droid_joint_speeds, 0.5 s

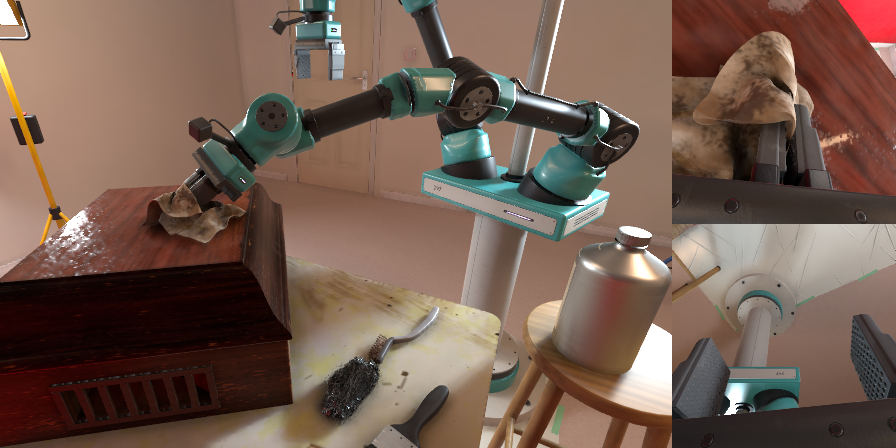R joints -20 27 87 -20 74 16, 617 -177 430, 0 0 -100, 18 -98 0, 94. L joints -18 76 38 -50 22 -119, 985 -19 257, 80 -17 -57, 6 -93 35, 4. Camera 1115 573 471, -53 -73 -43, -81 59 -1

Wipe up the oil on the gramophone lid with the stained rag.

[0.00, 0.00, 0.00, 0.00, 0.00, 0.00, 0.00, 0.00, -0.01, 0.02, -0.02, -0.01, 0.02, 0.93]
